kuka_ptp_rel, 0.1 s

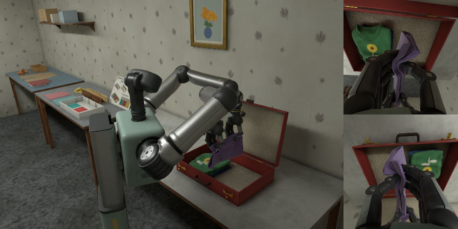R joints 126 2 -105 100 -69 31 74, 449 69 241, 4 2 -100, -43 90 0, 6, tips 0 -11 144, 23 5 145, 0 13 148, -23 8 146. L joints 126 17 -125 83 -72 40 -94, 585 132 241, -5 -3 -100, 42 -91 1, 6, tips 0 10 143, 23 -7 145, 0 -13 146, -23 -7 145. Torso joints 688. Base. Camera -85 -1147 949, 23 90 -36, 96 -27 -6

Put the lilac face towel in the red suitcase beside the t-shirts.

R: PTP_REL {A1 -0.67, A2 -1.19, A3 -0.54, A4 -1.28, A5 0.25, A6 -0.67, A7 -0.06}
R: GRIP(0.0)
L: PTP_REL {A1 -0.66, A2 0.20, A3 -0.61, A4 -0.48, A5 0.53, A6 -0.58, A7 -0.79}
L: GRIP(0.0)
